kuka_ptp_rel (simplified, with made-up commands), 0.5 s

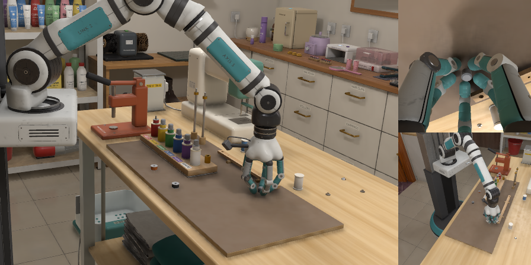R joints 16 48 85 2 46 -38, 655 -163 827, 2 2 -100, 93 36 2, 27, tips 0 -22 147, 21 -7 147, 13 17 146, -12 18 147, -20 -7 147. Torso joints 653. Camera 179 -1447 1410, 21 93 -31, 98 -21 5

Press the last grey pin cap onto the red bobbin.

PTP_REL {A1 -0.30, A2 0.20, A3 -0.40, A4 -0.01, A5 0.20, A6 0.31}
GRIP(27.6)
